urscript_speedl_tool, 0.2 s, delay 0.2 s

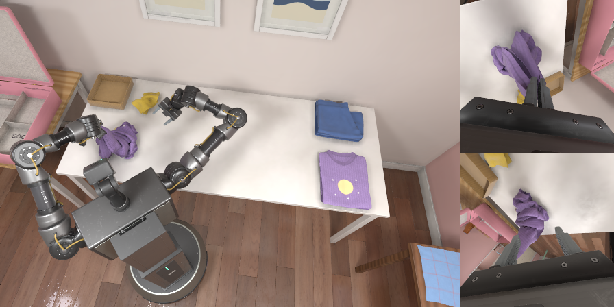R -320 1276 913, -64 77 -3, 69 55 -46, 70. L -621 1243 800, -27 87 40, -74 -46 49, 5. Base. Camera 2344, 3 88 48, 100 -4 0

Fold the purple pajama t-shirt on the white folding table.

speedl(in_tool([0.000, 0.000, 0.000, 0.00, 0.00, 0.00]), a=5) # right
rq_move(92) # right
speedl(in_tool([-0.038, 0.094, -0.119, -0.53, -0.12, 0.34]), a=5) # left
rq_move(255) # left
set_base([0.000, 0.000, 0.00])
